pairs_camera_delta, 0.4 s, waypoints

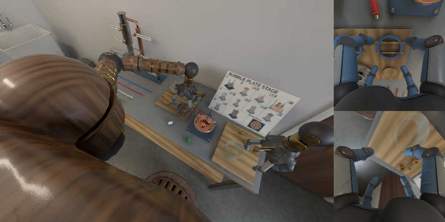R 479 236 618, 0 57 82, 68 -60 42, 118, tips 0 -69 179, 68 0 179, 0 68 179, -68 0 179. L 133 -63 896, 0 57 82, 21 80 -56, 117, tips 0 68 179, 68 0 179, 0 -68 179, -68 0 179. Camera 1610, 0 -57 -82

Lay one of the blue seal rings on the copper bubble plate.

R: position x=+0 y=+3 z=+5 rotation rx=+0.1 ry=-0.6 rz=-0.6 grip=+1 thumb thumb_x=+0 thumb_y=+1 thumb_z=+0 index index_x=+1 index_y=+0 index_z=+0 middle middle_x=+0 middle_y=+1 middle_z=+0 ring ring_x=-1 ring_y=+0 ring_z=+0 | L: position x=+0 y=+0 z=+0 rotation rx=+0.1 ry=+0.7 rz=+0.7 grip=+1 thumb thumb_x=+0 thumb_y=+0 thumb_z=+0 index index_x=+0 index_y=+0 index_z=+0 middle middle_x=+0 middle_y=+0 middle_z=+0 ring ring_x=+0 ring_y=+0 ring_z=+0
